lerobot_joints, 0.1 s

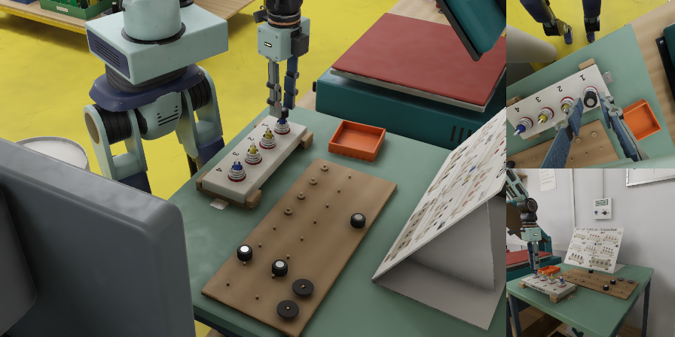R joints 4 18 20 128 -10 36 -166, 386 90 105, 0 0 -100, -17 98 0, 34. Torso joints 443. Base. Camera 1208 -640 771, -62 49 -61, 63 78 -1
{"j1.pos": 3.8, "j2.pos": 17.9, "j3.pos": 19.9, "j4.pos": 127.9, "j5.pos": -10.3, "j6.pos": 35.6, "j7.pos": -166.4, "grip.pos": 24, "t1.pos": 442.9, "forward.pos": 0.0, "left.pos": 0.0, "turn_left.pos": 0.0}

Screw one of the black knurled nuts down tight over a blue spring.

{"j1.pos": 4.1, "j2.pos": 18.0, "j3.pos": 20.3, "j4.pos": 127.9, "j5.pos": -10.5, "j6.pos": 35.6, "j7.pos": -168.3, "grip.pos": 24, "t1.pos": 442.9, "forward.pos": 0.0, "left.pos": 0.0, "turn_left.pos": 0.0}
